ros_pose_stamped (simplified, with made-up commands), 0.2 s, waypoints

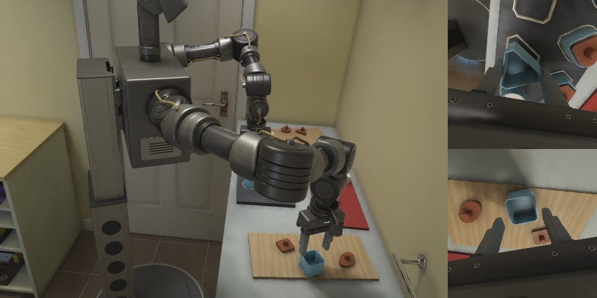R 390 -502 943, 0 0 -100, -100 -2 0, 61. L 417 -7 940, 0 0 -100, 93 -37 0, 58. Base. Camera -113 -1131 1647, 30 82 -48, 95 -32 5
right_pose: {position: {x: 0.3902, y: -0.5024, z: 0.9432}, orientation: {x: -0.716, y: 0.698, z: 0.002, w: 0.001}}
right_gripper: {position: 0.0613}
left_pose: {position: {x: 0.4174, y: -0.0069, z: 0.9399}, orientation: {x: -0.827, y: -0.563, z: -0.001, w: 0.001}}
left_gripper: {position: 0.0579}
base: {forward: 0.0000, left: 0.0000, turn_left: 0.000}

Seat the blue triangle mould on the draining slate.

right_pose: {position: {x: 0.3896, y: -0.5047, z: 0.9428}, orientation: {x: -0.715, y: 0.699, z: 0.000, w: -0.002}}
left_pose: {position: {x: 0.4179, y: -0.0064, z: 0.9400}, orientation: {x: -0.827, y: -0.563, z: -0.001, w: 0.001}}
left_gripper: {position: 0.0565}
